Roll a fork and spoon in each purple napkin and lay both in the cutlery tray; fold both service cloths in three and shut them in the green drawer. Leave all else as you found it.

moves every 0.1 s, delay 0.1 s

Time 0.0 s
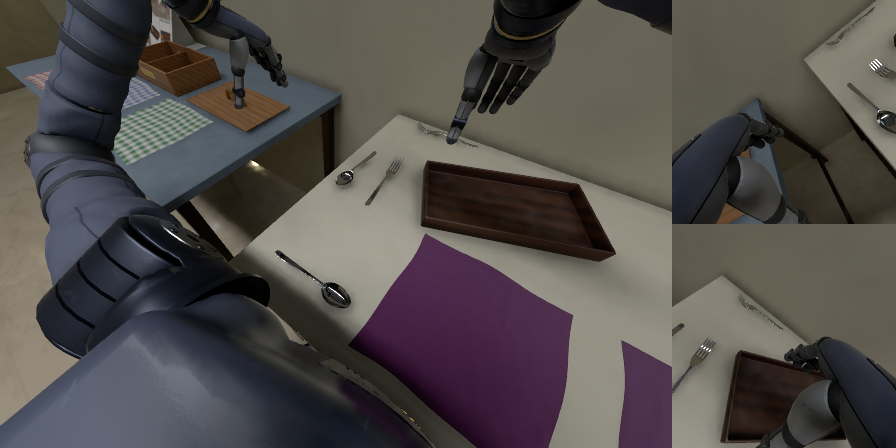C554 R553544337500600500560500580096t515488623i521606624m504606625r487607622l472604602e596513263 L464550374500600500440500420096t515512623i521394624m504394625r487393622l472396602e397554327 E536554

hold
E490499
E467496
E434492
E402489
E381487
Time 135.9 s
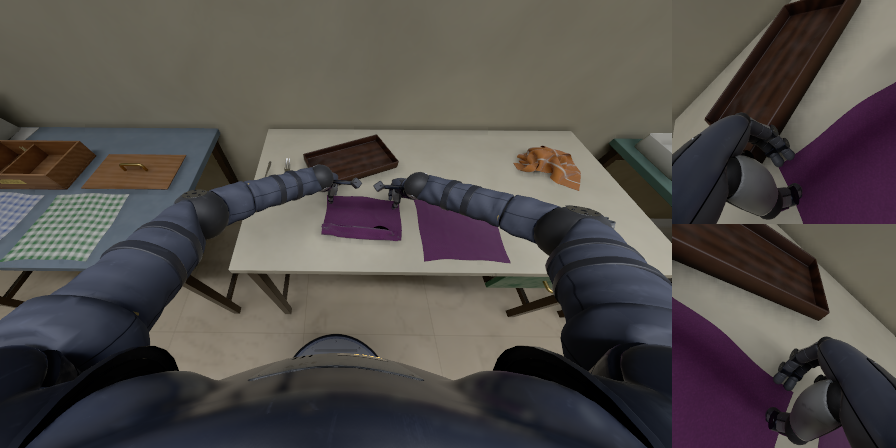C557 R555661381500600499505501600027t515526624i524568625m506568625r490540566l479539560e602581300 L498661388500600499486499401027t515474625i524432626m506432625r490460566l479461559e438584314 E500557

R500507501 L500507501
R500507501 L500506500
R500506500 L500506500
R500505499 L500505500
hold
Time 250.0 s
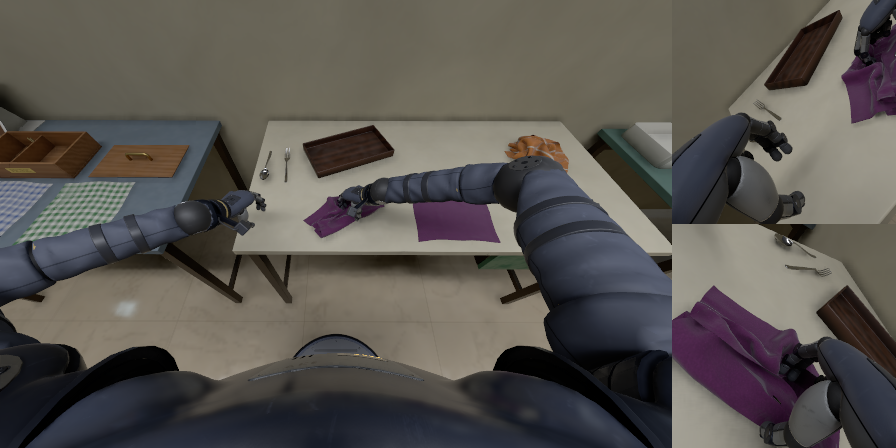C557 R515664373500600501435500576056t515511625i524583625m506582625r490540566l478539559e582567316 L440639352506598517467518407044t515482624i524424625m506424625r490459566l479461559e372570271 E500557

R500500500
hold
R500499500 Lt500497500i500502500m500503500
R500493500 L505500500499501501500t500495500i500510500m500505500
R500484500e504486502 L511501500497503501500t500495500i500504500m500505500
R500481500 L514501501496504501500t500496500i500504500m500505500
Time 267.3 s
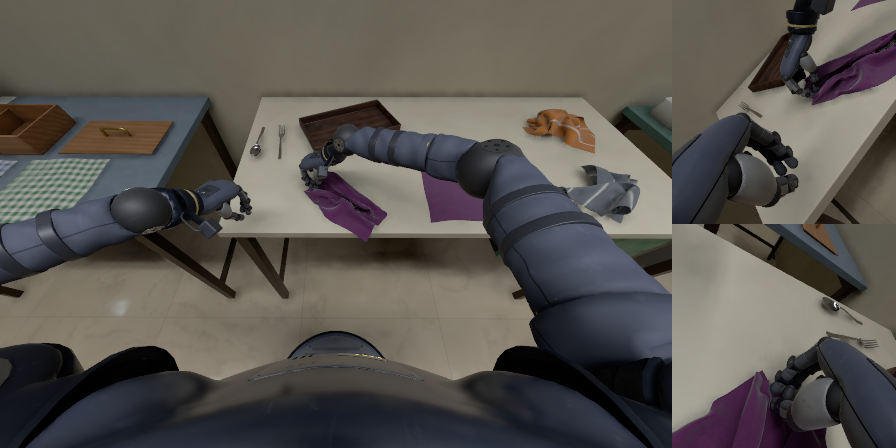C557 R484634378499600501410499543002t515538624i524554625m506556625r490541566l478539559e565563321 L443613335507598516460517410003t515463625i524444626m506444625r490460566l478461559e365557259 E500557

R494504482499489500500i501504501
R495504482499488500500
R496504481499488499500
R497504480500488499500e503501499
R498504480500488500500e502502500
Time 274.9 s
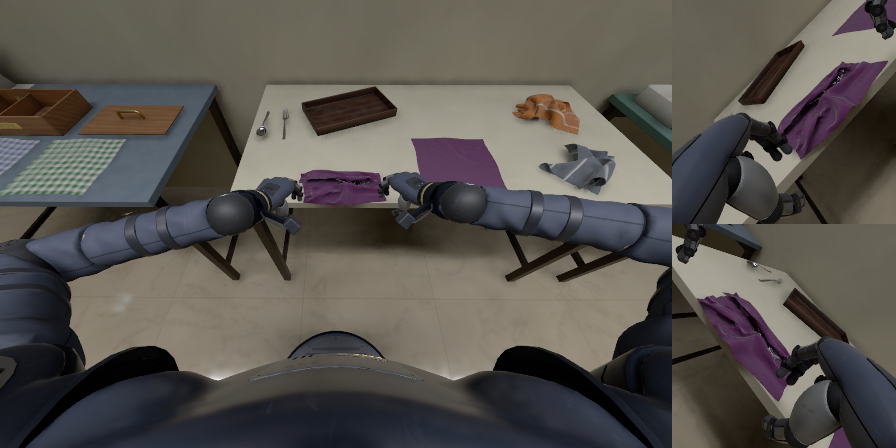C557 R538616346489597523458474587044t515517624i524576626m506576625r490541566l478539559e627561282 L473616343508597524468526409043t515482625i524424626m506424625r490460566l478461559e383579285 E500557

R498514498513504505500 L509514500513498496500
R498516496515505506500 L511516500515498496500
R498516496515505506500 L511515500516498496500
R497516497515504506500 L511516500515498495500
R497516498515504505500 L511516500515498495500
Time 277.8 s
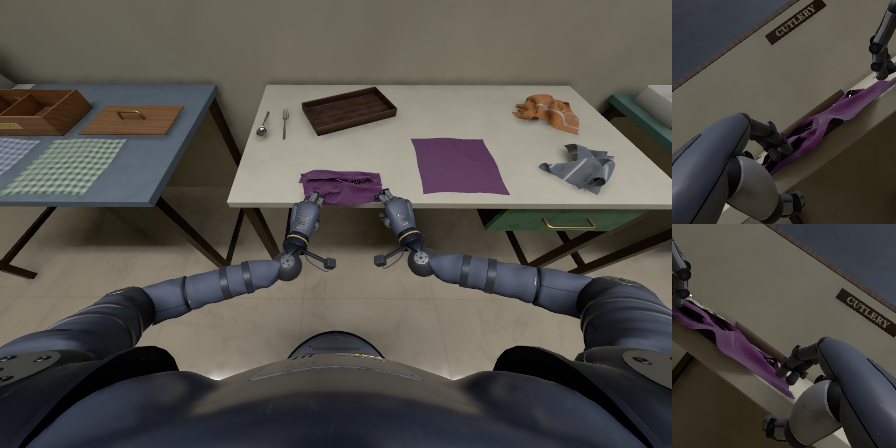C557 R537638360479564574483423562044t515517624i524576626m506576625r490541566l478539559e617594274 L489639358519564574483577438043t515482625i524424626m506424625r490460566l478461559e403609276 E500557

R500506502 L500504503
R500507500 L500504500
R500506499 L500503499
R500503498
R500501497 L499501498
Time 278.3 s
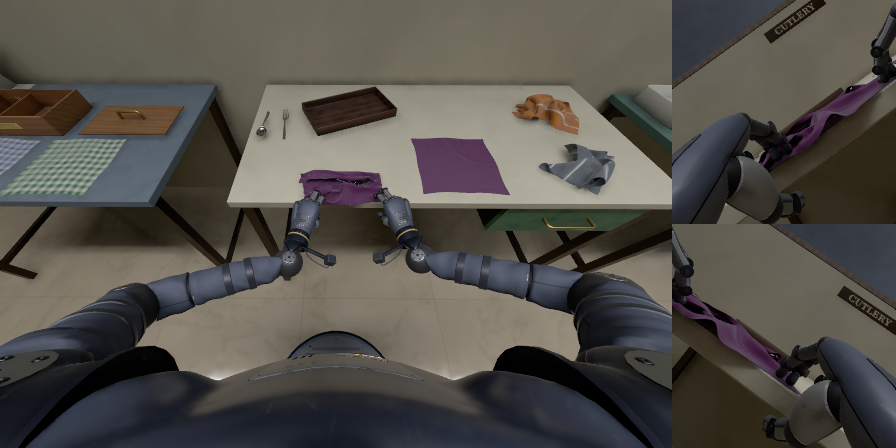C557 R537641362479564574483423562044t515517624i524577626m506576625r490541566l478539559e615594275 L489641360519564574483577438043t515482625i524424626m506424625r490460566l478461559e404609277 E500557

R500501495 L499500497
R501501492m501500500 L500500495
R501501490i500499500 L500500494
R500501490 L500500494
R499500494m500498500
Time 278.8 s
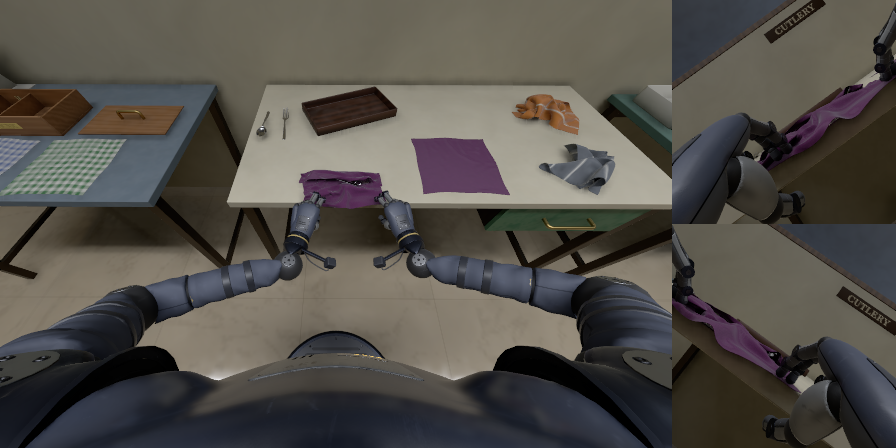C557 R538641358480564574483423562045t515517624i524578626m507578625r490541566l478539559e616594274 L489641358519564574483577438044t515482625i524424626m506424625r490460566l478461559e403609276 E500557

Ri500498499 L500500499
hold
hold
hold
R500501500i500501501m499498500
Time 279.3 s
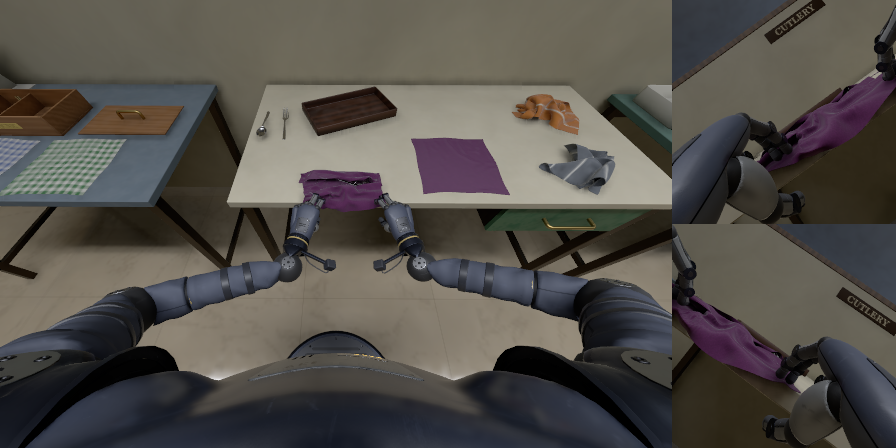C557 R537641357480564574483423562044t515517624i524576625m506577625r490541566l478539559e616595273 L488641357519564574483577438044t515482625i524424626m506424625r490460566l478461559e403609276 E500557

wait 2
Rm500497500
Rt500503500i500497500m500496500 Lt500497500i500503500m500503500
R500499501t500506499m500497499 L501499501t501494499m500502499
R500497501t500502500m500497500 L501497502t500497500m500502500
R500496502t500503500i500496500m500494500 L501496502t500497500i500502500
R499496502t500503500i500494500 L500496502t501489498i499506499m500505499r500500498l500500499
R499497502t500504500i500494500m500494500 L500497502t500496500i500506500m500505500r500500501l501500500
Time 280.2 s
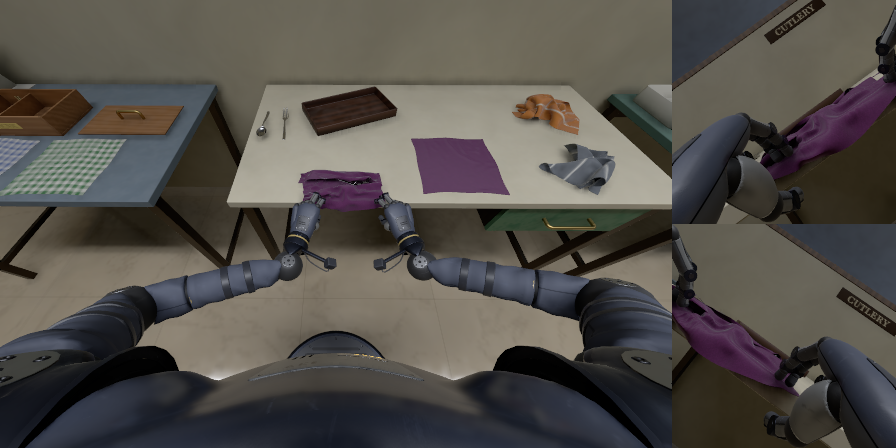C557 R537640357480564574483423562036t515522624i524572626m506572626r490541566l478539559e616594273 L489640358519564574483576438035t515477625i524428626m506426625r490460566l478461559e403609276 E500557

R499497502t500504500i500494500m500494500 L501497502t500497500i500505500m500504500r500500501
R500497503i500495500m500494500 L501497502t499499501i501504500m500504501l500500501
R500497502t500504500i500495499m500494499 L501497502t500497500i500505500m500504500
R500497502i500496499m500495499 L500497502t500496500i500505500m500505500
R499498502t499504500i500495500m500494500 L500497502t500496500i500505500m500505500
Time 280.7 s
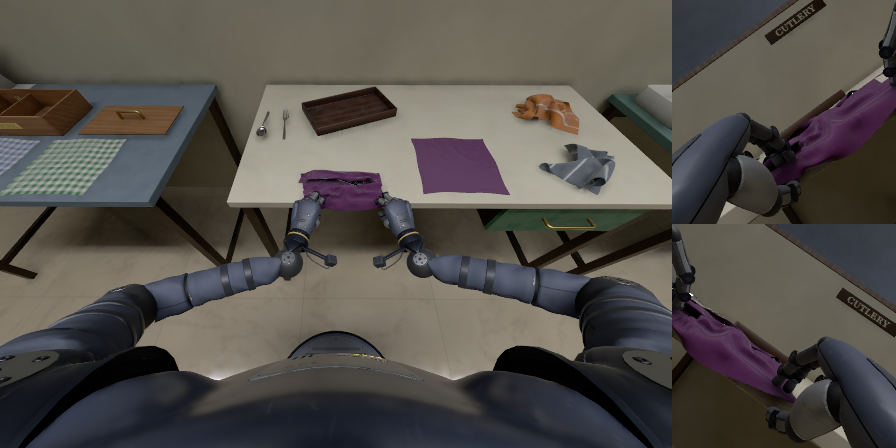C557 R537638358480564574483423562021t516527624i524563625m506564625r490541566l478539559e616594273 L489638359519564574483577438020t515471624i524436625m506434625r490460566l478461560e403609277 E500557

R499498502t499504500 L500498502t500496500i500505500m500505500
R499497502t500504500i500496500m500495500 L501498502t500496500i500505500m500505500
R499497502t500504500i500495500m500494500 L501498502t500496500i500505500m500505500
R500498502t500504500i500495500m500494500 L501497502t500496500i500505500m500505500
R500498502t500504500i500495500m500494500 Lt500496500i500506500m500505500
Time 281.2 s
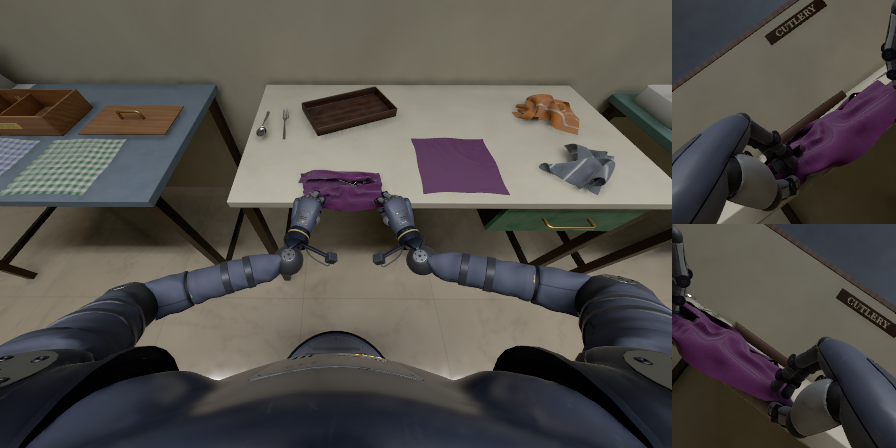C557 R537637360480564574483423562008t515533624i524556626m506556626r490541566l478539559e616594274 L489637360519564574483577438007t515464624i524444626m506442625r490460566l478461560e403608278 E500557

Rt500505500i500494500m500494500 L500499501t500495500i500506500m500505500
Rt500505500i500494499m500494499 Lt500495500i500506499m500505500
R500501500t500505500i500494499m500493499 Lt500495500i500505499m500505500
Rt500505500m500498499 Lt500494500m500505500
Rt500506500 L500500500i499503499m500506500
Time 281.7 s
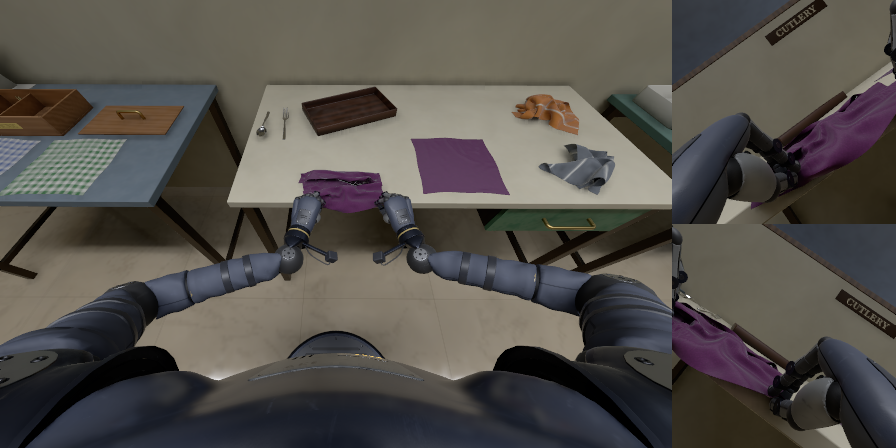C557 R537636360480564574483423562000t515538625i525549625m507551627r490541566l478539559e617593275 L490636361519564574483577438000t515459625i525451625m506448626r490460566l478461560e404608278 E500557

Rt500508499 Lt500493498i499503498m500503498
Rt500508499 Lt502484494i497508497m499508495r500500498l501500498
Rt501510496i498496498m499493496 Lt503474488i495513494m498513492r500500497
Rt502521491i496490496m499487493r500500498l500500498 Lt504470485i494514493m498515491r500500497l501500497
Rt504530485i494486494m498483491r500500497l501500497 Lt504472486r500500497
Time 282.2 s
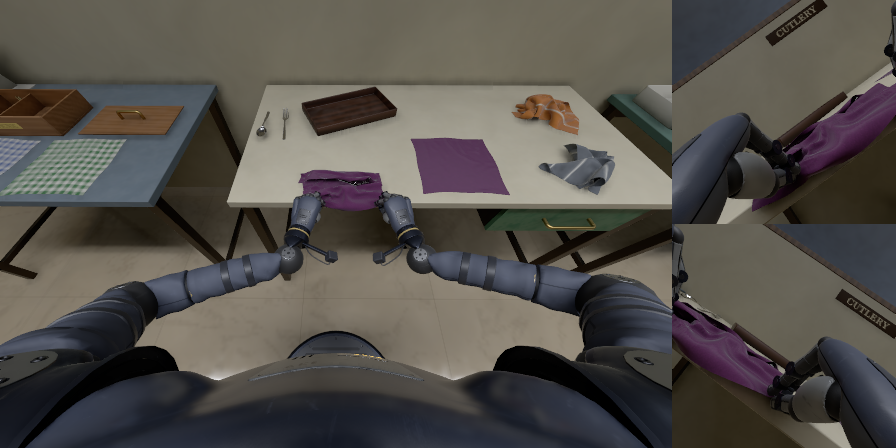C557 R537636360480564574483423562000t514541625i525549625m507553627r490541566l478539559e616593275 L490636361519564574483577438000t515455624i524452625m508450626r490460564l479461558e403608278 E500557

Ri495486494m497483491 Lm496514492r500500497l501500497
Ri496485493r500500497l501501497 Li494513494r500500497
Rr500500497 Lr500500497l500500498
Rt505531485l500500498 Lr500500497l500500498
Ri494488494r500500497l500500498 Ll500500498
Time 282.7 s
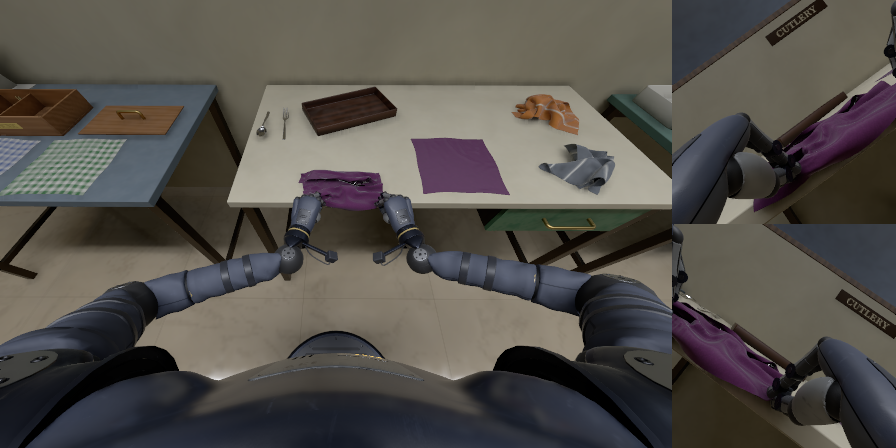C557 R537636360480564574483423562000t515541625i525546624m508552626r490541561l479540555e617593275 L490636361519564574483577438000t516454624i525453625m508450626r491460560l479461554e403608278 E500557

Ri494490495l500500498 Lr499499498l500499498
Rr500501497l500501498
Ll500499499
R500498500498500499500l500501499 L499498501498501500500r500499499l500499499
R500493500495499499500r499501499l500501499 L499492500495502501500
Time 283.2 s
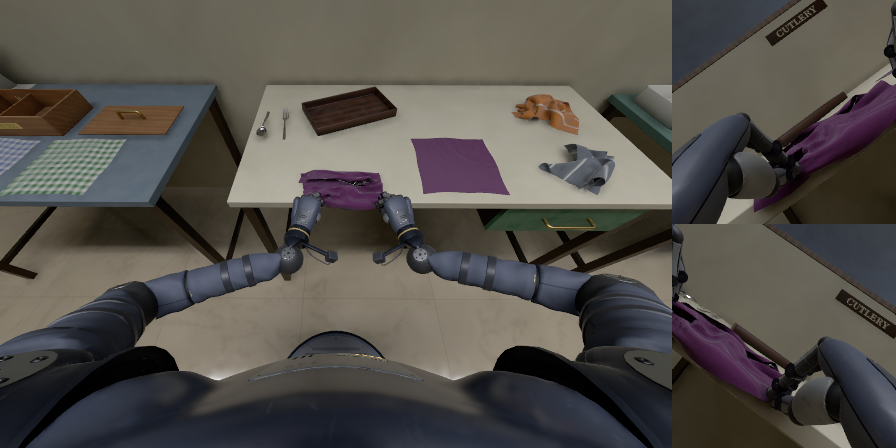C557 R537636360480564574483423562000t515542625i525546624m508552626r491541557l479541552e616593275 L490636361519565574483576438000t516454624i525453625m508450626r490459557l479460552e403608278 E500557

R500487501493498498500 L500487500493502502500r500498499l500499499
R501485500493498498500r499501499 L500485500493502502500
R501485500493498498500r500501499e508482507 L499485500493502502500e492486512
R500485500493497498500 L500486500493502502500e492485513
R500485502492497497500 L500486502492503502500t499502501i499497501m498499500r500500502l501501502
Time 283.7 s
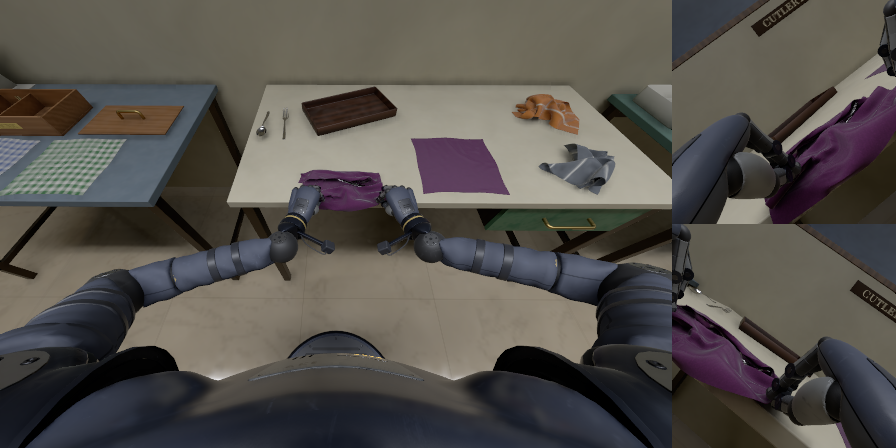C557 R537629360480574564478433570000t515542625i525546624m508552626r490543556l478542551e620586277 L489629360519574564478567429000t516454624i525453625m508451625r490458556l478458551e399602282 E500557

R501486503490497496500 L500486503490503503500r500501505l501502505
R500485504490497496500 L500485504490503504500t500501500r500502506l501502506
R500485506490497496500 L500485506490503504500t500497498i499501499m500502498r500501505l500501505
R500486508489497496500 L499485509489503504500t501496498l500500502
R500486511489497495500 L499485511489503504500r499500500
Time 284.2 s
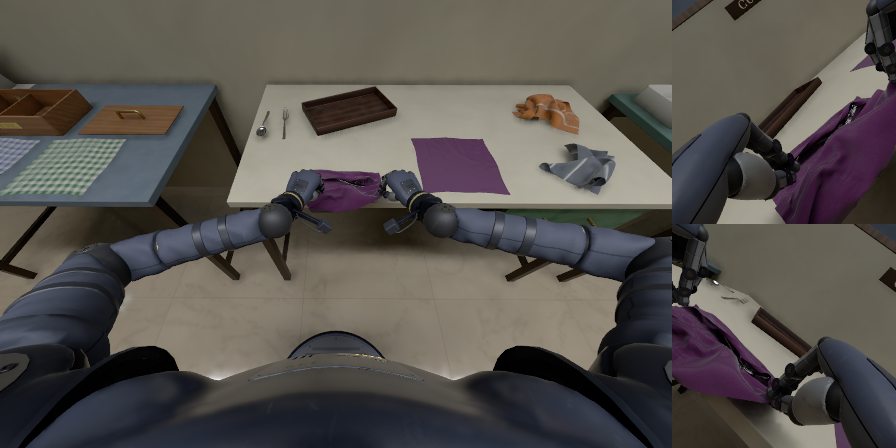C557 R537621361482586548469448580000t515542625i525546624m508552626r490543556l478542551e623575282 L489621362517586549470552420000t515457624i524451625m506449625r490459563l479461557e397592291 E500557

R500485513489497495500 L499486512489503504500t501496499m500502500r500500499
R500485513489497496500 L500486514489503504500t501497499i500499500m499501500r500501500
R500485514489497496500 L500485515489503504500t500497499
R500485515489497496500 L499485516489503504500t500498499i501498500r500500501e506472519
R500488512492497497500m496483491 L500488513492503503500e505478514
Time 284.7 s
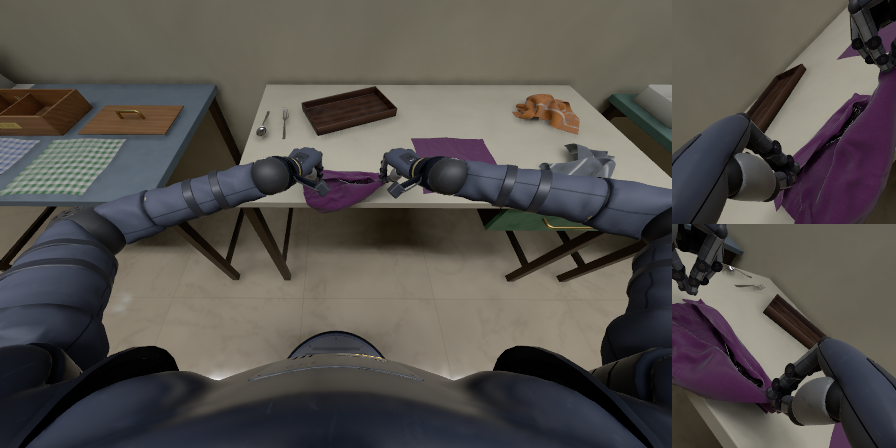C557 R537614368488595529461469586000t514542625i525545624m508552626r490543556l478542551e621560291 L489614369512595529462531413000t514458624i523452625m506450625r490460563l478461557e398579301 E500557

L500494506t501497499e502490506
R500499500499500500500 L500499500499500500500
hold
Lt500498499
hold
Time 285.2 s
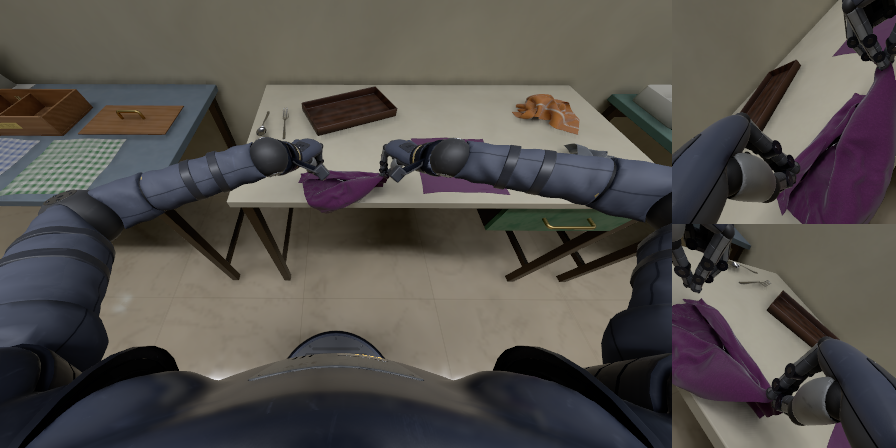C557 R537612370489597524458474587000t514542625i525545624m507552626r490543556l478542551e619554294 L489611371511597524460526412000t514458624i524452625m505450625r490460564l478461557e400573305 E500557

hold
R500501500 L500501500t500497499
Lr500500499
hold
Ll500500499
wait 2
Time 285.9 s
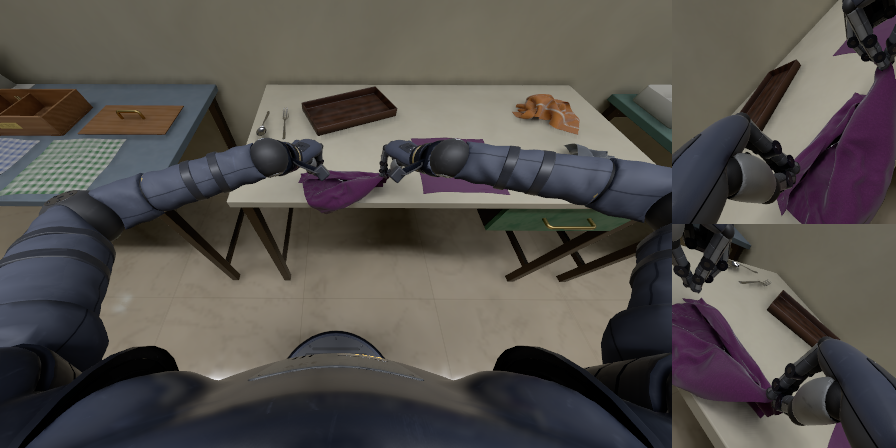C557 R537612370489597524459474587000t514542625i525545624m507552626r490543556l478542551e619555294 L489612371511597524460526412000t514458624i524452625m505450625r490460563l479461557e400574305 E500557

Ll501500500
hold
hold
hold
hold
hold
hold
Li501497501
hold
hold
Lt500498499i501498500
Li501499500r500500499
Ll500500499
hold
hold
Lt500497499
Lr500499499
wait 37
Lt499497499
hold
hold
hold
hold
hold
hold
R500501499 L494509496495499502500
R499502499e500496501 L489519493491497503500t500499499i502496501m500499500r500500501
R499503498e499499501 L489522493490496504500t500503499i502494501m500496500r500500502l500500502
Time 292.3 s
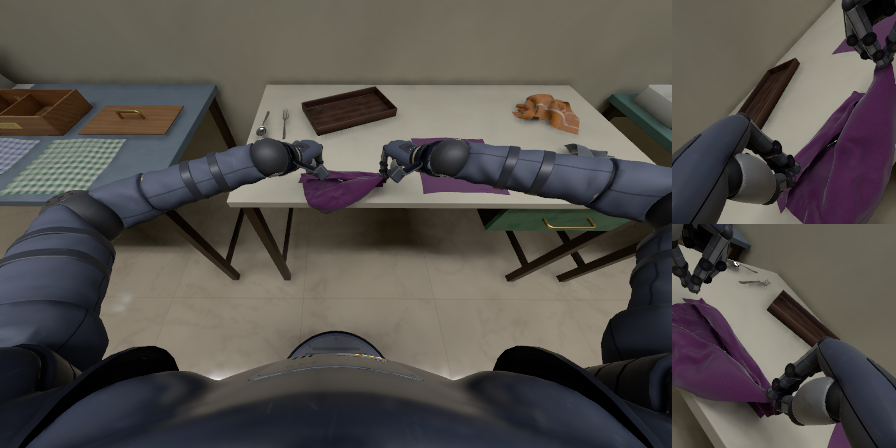C557 R537612370489597524459474587000t514542625i525545624m507552626r490543556l478542551e619555294 L487613370509597521460523411000t514458624i524452625m505450625r490459561l479461556e399573305 E500557

R499503498 L491521494489496504500t499506500i502491502m500494501r500500503l501501503
R500503498 L494520496489496504500t499507501i501491501m500494501
R500504499 L497521497490497504500t500504501i501492501r500500502l500500502
R499504499 L499522498494498503500i500494500m500499500
R498504499 L499523498t501499500r500501501
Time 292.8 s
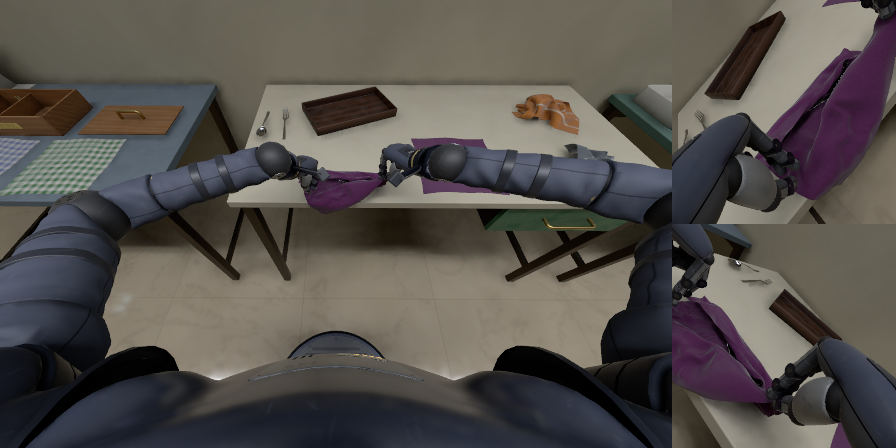C557 R537614369489597524459474587000t514542625i525545624m507552626r490543556l478542551e619555294 L483626367501600501466502406004t513464624i525447626m505443626r490459564l479461559e402575306 E500557

R498504499 L499520498m501501499r500501501
R498505499 L500515500t501499500i500500499
R499506500 L500508503t501499500
R499507500 L499502507
R498508500 L497501511t501498499i499502500m500501500
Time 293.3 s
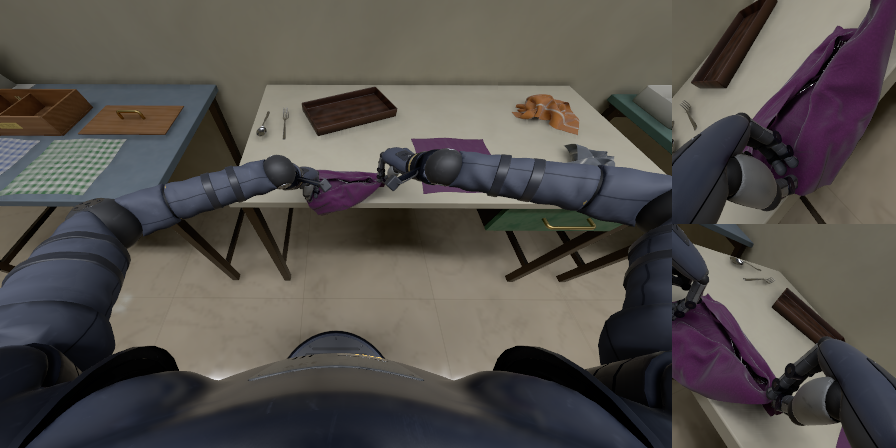C557 R536617369489597524459474587000t514542625i525545624m507552626r490543556l478542551e618557295 L483634367500600500466500406004t514463624i525444625m506444625r490460566l478461560e404579305 E500557

R497509500 L496502516t501492498i498504499m500504499r500499498l500500498e504495505
R497509501 L496501518t502487496i498506498m499506498r500500497l501500497
R497508501 L496501517r500500497
R498506500 L497500513t501494498r500500497l501499497
R499504500 L498498508501500500500t501497499i500501500m500501500l500500498
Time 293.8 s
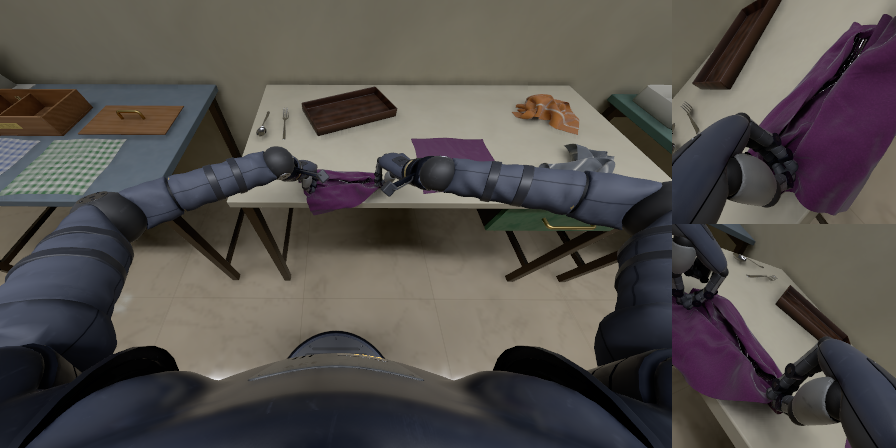C557 R535621369489597523459474587000t514542625i525545624m507552626r490543556l478542551e617560296 L481635375500600500466500406000t515457622i523449624m506448624r490460563l479461557e406577307 E500557

L499490502504500499500t501500500i500499500m501498500r500500499l501500500
L500479497507500497500t501507501i501494501m501494501r500500502l500500502
L499475494509500497500t500511502i501491501m500491501r500500504l500500502
L499476492509500497500t500509502i500493501m500494501r500500504
L499486490511499496500t500513501i500488500m500489501l500500502
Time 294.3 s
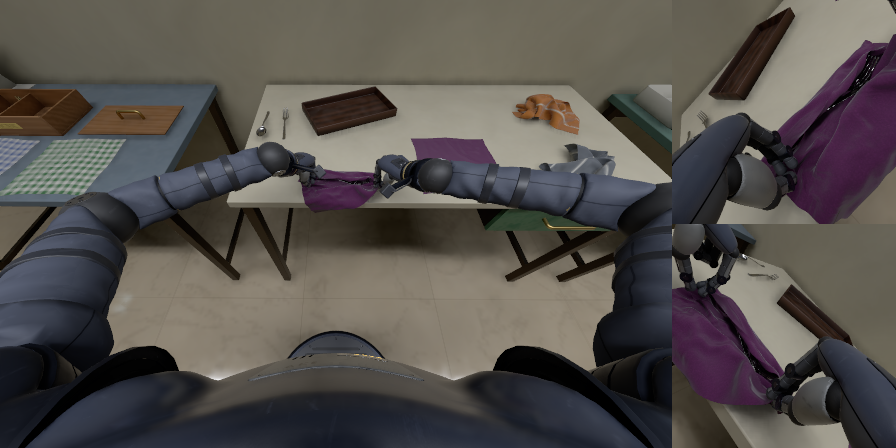C557 R535623369489597524459474587000t514542625i525545624m507552626r490543556l478542551e617561296 L481627376503600509466510406005t515462623i524443625m506442625r491460563l479461557e402576306 E500557

L499497488514498496500t500517500i500484500m500484500
L500502486515498496500i500486500m500486500l500500502
L500502483515499495500e489517480
L500503480515499495500t500503500e489519477
L500505478515498496500e492523475
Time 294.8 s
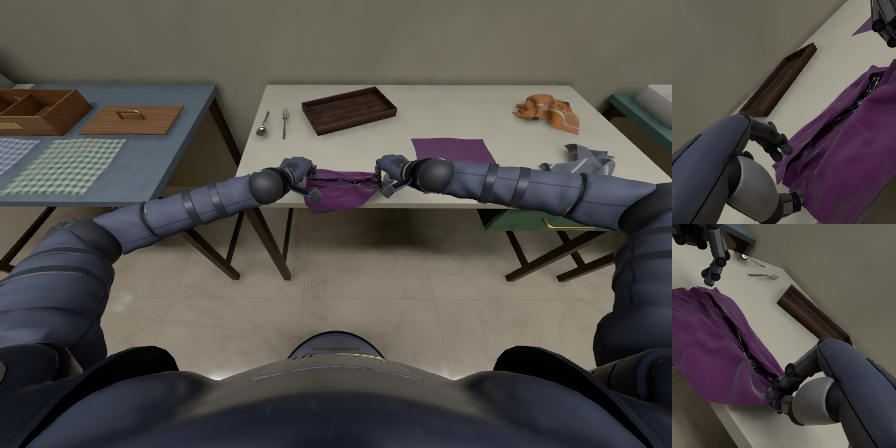C557 R535623369489597524459474587000t514542625i525545624m507552626r490543556l478542551e617561296 L480624370510593534471536411042t515482624i524424625m506424625r491460566l479461559e395583296 E500557

L500507477515498496500e494524473
L499508476515498495500e495524471
L499510473516498495500e497525469
L500512470516498496500e499524468
L500515469515498496500e501523468
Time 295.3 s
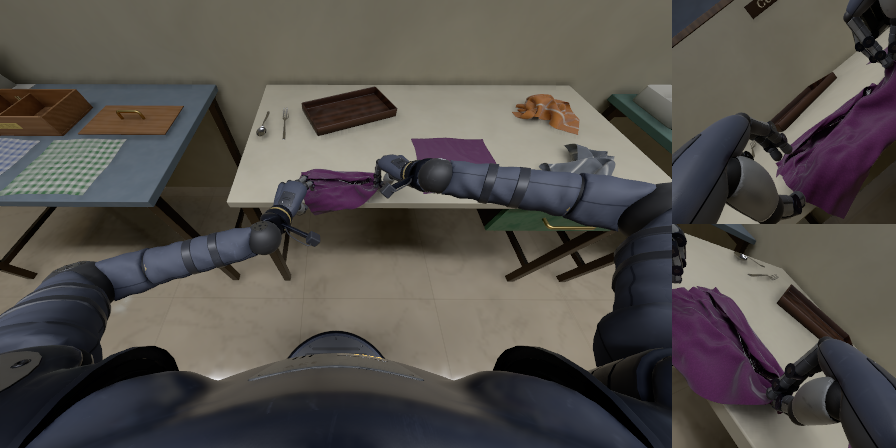C557 R535623369489597523459474587000t514542625i525545624m507552626r490543556l478542551e617561296 L480627357517578560478562425044t515483624i524424625m506424625r491460566l479461560e391596281 E500557

L500515470514498496500e503520471
L501510481509499497500
L501503494
L500501500
hold
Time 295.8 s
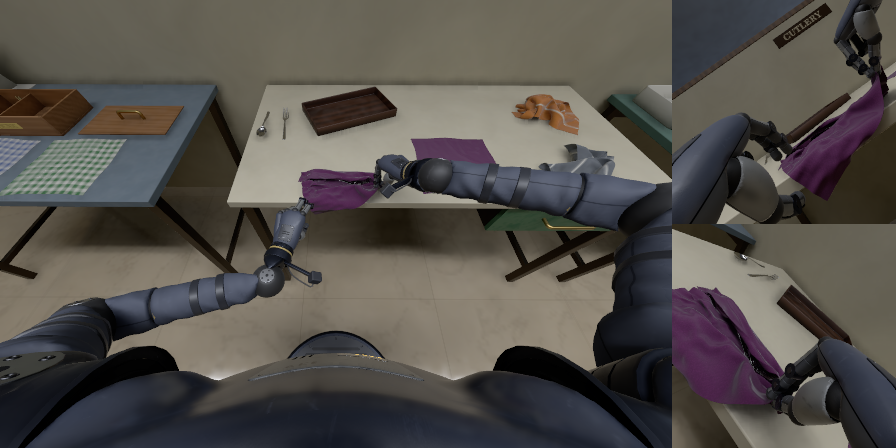C557 R535622369489597524459474587000t514542625i525545624m507552626r490543556l478542551e617561296 L481632346520564574484577438044t515483624i524424625m506424625r491460566l479461560e392604269 E500557

hold
L497488510494503503500t500495500i500504500m500504500
L493477519488506505500t500494500i500505500m500505500
L493475523486508505500i500505500m500505500
L494478524486508505500t500496500i500505500m500505500
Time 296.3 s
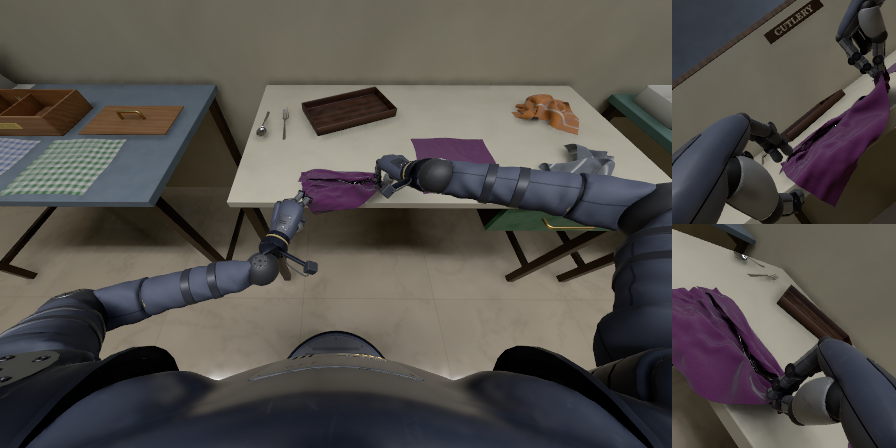C557 R535622369489597524459474587000t514542625i525545624m507552626r490543556l478542551e617561296 L479628350520571567478570432037t515479624i524427625m506427625r491460566l479461560e389598273 E500557

L495483525485508505500t500496500i500505500m500505500e491462529
L496489526485507505500i500505500m500505500e495462530
L496494530486506506500t500496500i500505500m500505500
L497498535485506507500t500496500i500505500m500505500
L498500540485506507500t500496500i500505500m500505500
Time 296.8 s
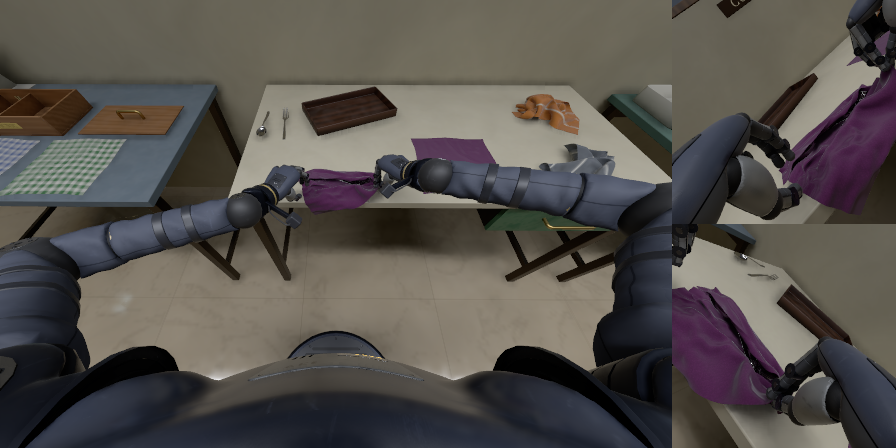C557 R535622369489597524459474587000t514542625i525545624m507552626r490543556l478542551e617561296 L477620364519588543462547420024t515474624i524435626m506435625r491460566l479461560e386579289 E500557

L498501542486506507500t500496500i500506500m500505500
L498502541486505508500t500496500i500506500m500505500
L499502538486505508500t500496500i500505500m500505500
L500502529486505508500t500496500m500503500
L500504519487505507500t500496500e529481522
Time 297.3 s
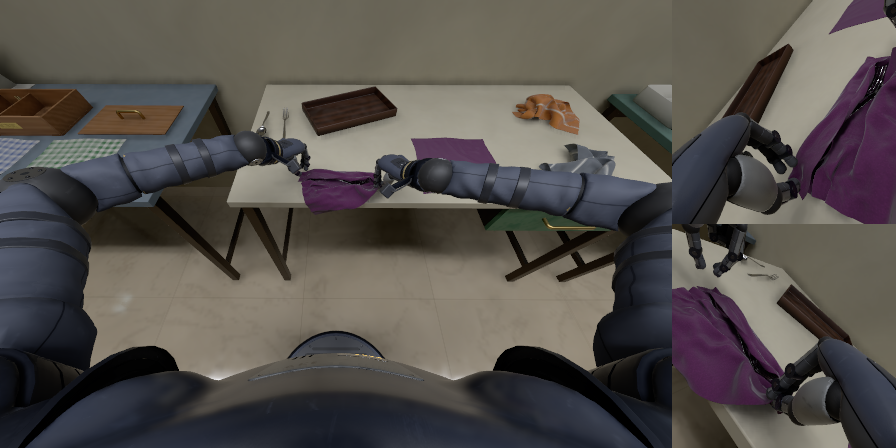C557 R535622369489597524459474587000t514542625i525545624m507552626r490543556l478542551e617561296 L475622385508598515448517416009t515467624i524443626m506443625r491460566l479461560e398561308 E500557

L500509509492503504500t500498499i500501499m500501499
L500514503t500493497i499504498m500504498r500500499l500500499
L500521499t500499500i500501500m500501500r499500500l501500500
L500524499t500494498i500502499m500503499r500500499l500500499
L501521500t501488496i499505498m499505497r500500497l500500497
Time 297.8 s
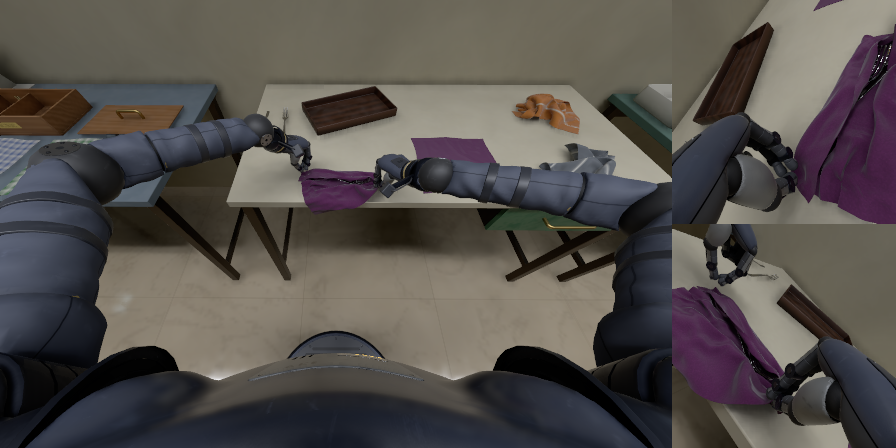C557 R535622369489597524459474587000t514542625i525545624m507552626r490543556l478542551e617561296 L475628391502600503443503418000t516461623i523447624m506446624r490460565l479461559e407559314 E500557

L501514501t502484494i498507497m499507496l500500497
L501507503500502500500t501489496m500504498r500500497
L501502506500503500500t501492497i499505498r500500497l501499498
L500501509500503500500t501497499i500503499m500501500l501499498
L501501513500503500500t501498499r500500497l501499498
